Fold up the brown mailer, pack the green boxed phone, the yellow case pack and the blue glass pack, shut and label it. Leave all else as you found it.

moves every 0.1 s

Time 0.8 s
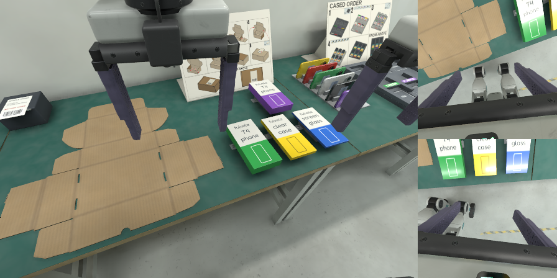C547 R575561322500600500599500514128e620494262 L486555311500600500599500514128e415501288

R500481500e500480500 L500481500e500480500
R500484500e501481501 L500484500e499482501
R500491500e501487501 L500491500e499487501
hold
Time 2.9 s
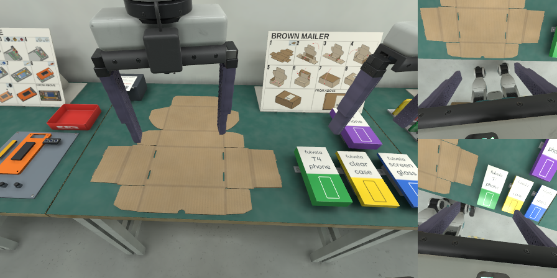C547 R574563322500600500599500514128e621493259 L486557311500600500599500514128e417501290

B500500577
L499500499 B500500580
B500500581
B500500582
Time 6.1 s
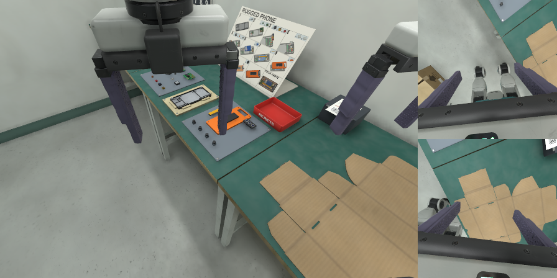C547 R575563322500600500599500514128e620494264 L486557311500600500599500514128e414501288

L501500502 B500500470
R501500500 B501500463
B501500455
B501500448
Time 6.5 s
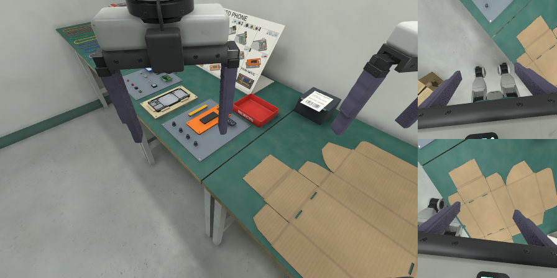C547 R575563322500600500599500514128e620494264 L486557311500600500599500514128e414501286

B500500442
B500500436
R501500499 L501500500 B500500431
B500500427
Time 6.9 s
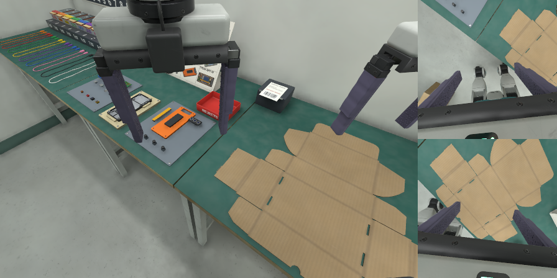C547 R575563321500600500599500514128e619494265 L486557311500600500599500514128e413501286

B500500424
B500500421
B500500420
B500500419
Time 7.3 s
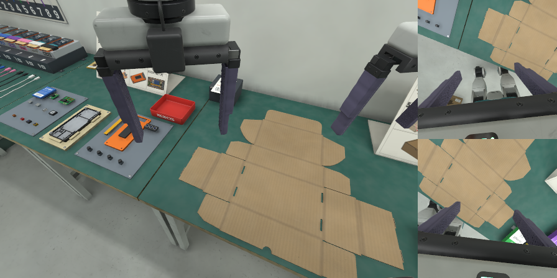C547 R575563321500600500599500514128e619494265 L486557311500600500599500514128e413501286

B500500420
B500500421
B500500423
B500500425
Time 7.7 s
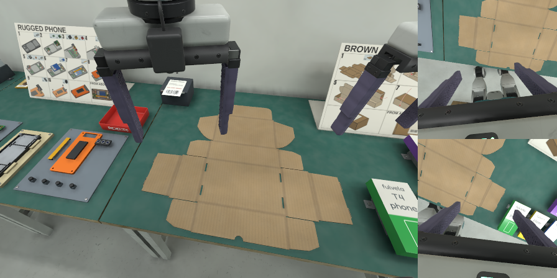C547 R575563321500600500599500514128e619494265 L486557311500600500599500514128e414501286

B500500429
B500500434
B500500440
B500500446
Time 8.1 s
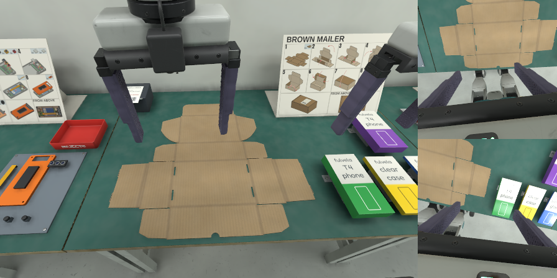C547 R575563321500600500599500514128e620494264 L486557311500600500599500514128e414501287

R499500500 B500500453
L499500500 B500500460
B500500467
B500500475
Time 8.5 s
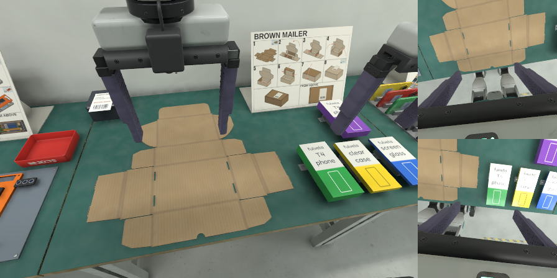C547 R575563321500600500599500514128e620494263 L486557311500600500599500514128e415501287

R500500501 B500500484
R499500501 L499500500 B500500493
hold
hold
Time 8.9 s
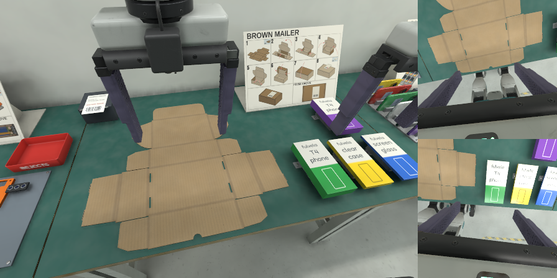C547 R575563322500600500599500514128e620494262 L486557311500600500599500514128e415501288

hold
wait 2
R501500500
R503500499500501500500
R505501499500503501500
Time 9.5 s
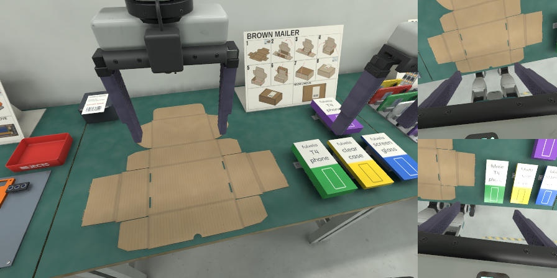C547 R576563321500600500599500513128e621494262 L486557311500600500599500514128e415501288

R507502498501504502500e505504492
R509503497501505502500e506505490
R510504496501506502500e508508489
R512505495500507502500e509510489
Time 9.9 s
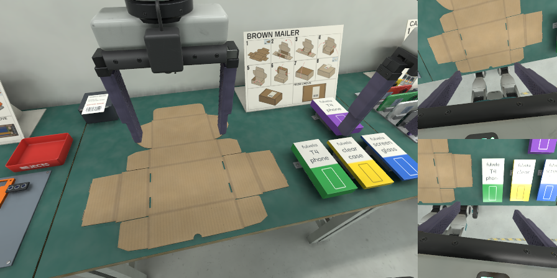C547 R580565320496600502600504504128e624497257 L486557311500600500599500514128e415501288

R512506495500507503500e509512488
R511508494500507504500e510514487
R509510494500508505500e511517487
R506512494500508505500e511519488
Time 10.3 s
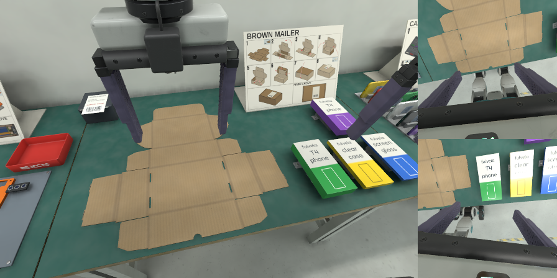C547 R584568318489599503599511493128e628504252 L486557311500600500599500514128e415501288

R503514493499507506500e510522490
R500516493499506507500e509524492
R496517494498506507500e509526495
R491518495498505507500e507526499
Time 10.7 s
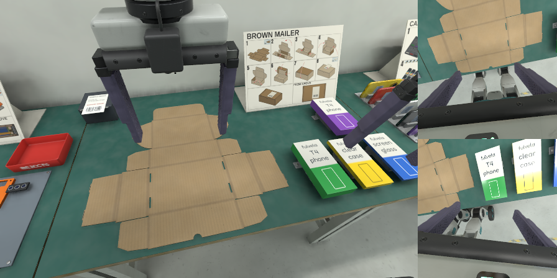C547 R583576315479598502596521483128e633515248 L486557311500600500599500514128e415501288

R485519495498503507500e506529502
R480518496498501507500e505531506
R477516497498500506500e503530511
R473515498498498506500e502528515
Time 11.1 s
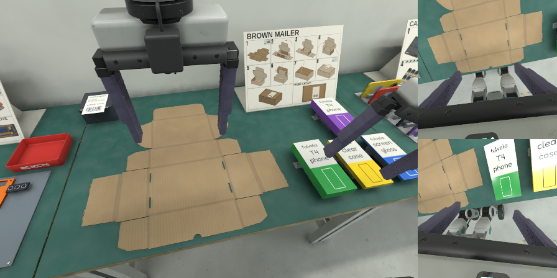C547 R574583313469595499593530481128e635528250 L486557311500600500599500514128e415501288

R469514499498496505500
R467512498498495504500
R467510497498495503500e495517523 Le500500500
R467508497499494502500e494512524
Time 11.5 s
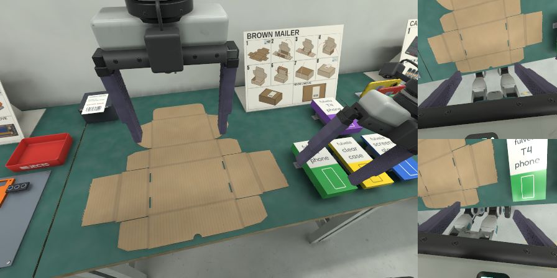C547 R560588312464593494593535487128e633538259 L486557311500600500599500514128e415501288

R467506498500492500500e492507528
R469505496500492498500e491504528
R473503496501492497500e489499528
R477503495502492496500e489496525
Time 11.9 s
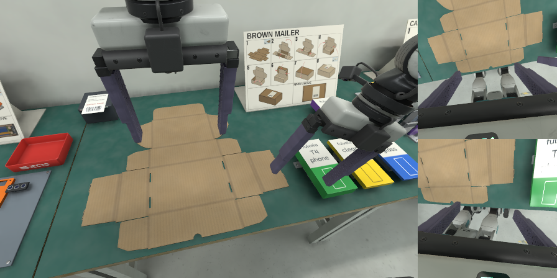C547 R547590311469595490595531499128e629539272 L486557311500600500599500514128e415501288

R481503496502493495500e487493525
R484503496502493494500e488489523 Le499499499
R488503497503493494500e488487521
R491502498503494493500e488485518 Le500499499
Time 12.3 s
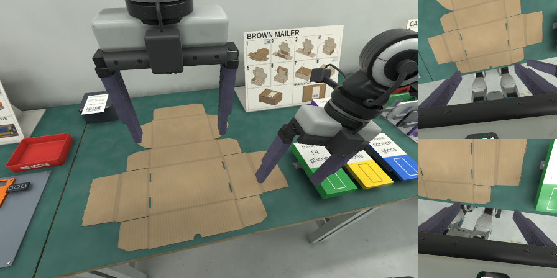C547 R541592309479597491597522510128e623536282 L486557311500600500599500514128e415501288

R495502498503495493500e489484515
R498501499504496493500e488484513
R500500500504496493500e489483511
R501501500503497493500e490484510
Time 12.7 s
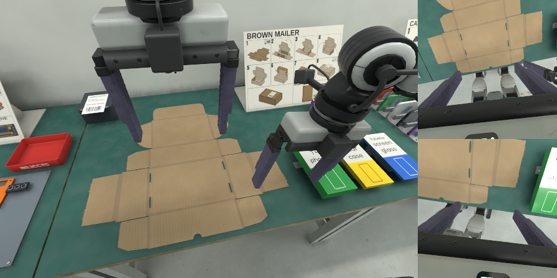C547 R540592309491599496598510517128e618528289 L486557311500600500599500514128e415500288

R502501501503498494500
R503500501502498495500e494489505
R503500501502499496500
R502499501502499496500e494490504
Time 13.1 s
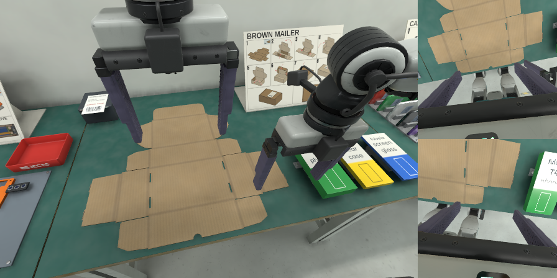C547 R541592309498600499598502520128e615523291 L486557311500600500599500514128e415500288

R502500500
hold
hold
hold
hold
